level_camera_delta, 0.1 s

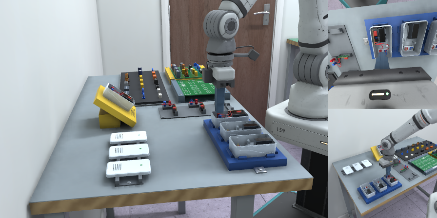R 142 311 849, 0 100 1, 10 0 -99, 0. Camera 1200, -1 34 94, 100 3 0

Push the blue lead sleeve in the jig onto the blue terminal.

R501505490
